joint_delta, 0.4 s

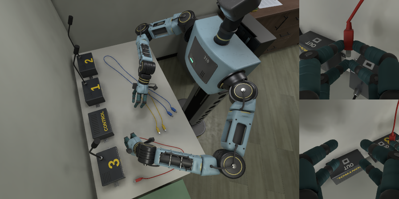R joints 55 38 -73 122 43 -68 -2, 449 -3 117, 42 42 -80, 3 88 47, 33, tips 19 -25 131, 19 25 131, -19 25 131, -19 -25 131. L joints 59 53 -67 89 92 -58 -59, 560 188 93, 25 -50 -83, -1 85 -52, 6, tips 19 10 129, 19 -12 130, -19 -4 130, -19 4 129. Torso joints 700. Base. Camera 548 380 903, -20 -43 -88, -93 36 3

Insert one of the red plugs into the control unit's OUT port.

R470408485447381544559501t500500500i500500500m500500500r500500500 L377472564560622652462494t500463470i500550442m500546440r500455442 B500500500
